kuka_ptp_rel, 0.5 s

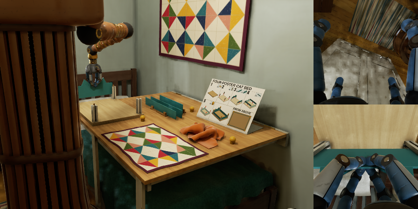R joints 35 93 -114 79 95 -66 -22, 796 -237 160, 4 -1 -100, 42 91 1, 4, tips 0 -11 177, 11 -1 177, -2 12 177, -13 2 177. L joints -42 47 84 95 -47 -98 43, 664 327 40, 0 0 -100, 0 -100 0, 195, tips 0 110 179, 110 0 179, 0 -110 179, -110 0 179. Torso joints 433. Base. Camera -1393 -290 645, 94 -20 -29, -20 -98 2

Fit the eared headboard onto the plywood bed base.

R: PTP_REL {A1 -0.53, A2 -2.78, A3 -0.77, A4 -1.77, A5 -2.01, A6 1.19, A7 -0.26}
R: GRIP(0.0)
